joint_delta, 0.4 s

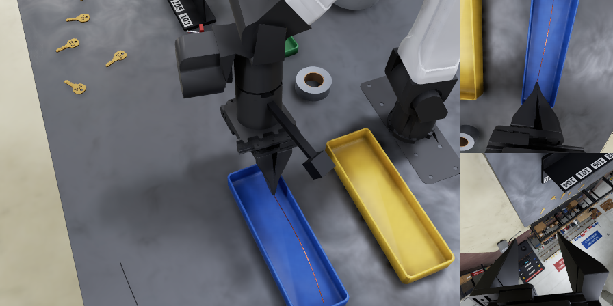R joints -44 -24 134 46 38 -27, 293 -357 975, 73 39 -56, -13 89 44, 75. L joints 9 -3 130 52 103 -82, 305 344 889, 5 22 -97, 100 -1 5, 0. Camera 465 656 1505, -17 -52 -84, -94 35 -2

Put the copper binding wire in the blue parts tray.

L501515519450501492500
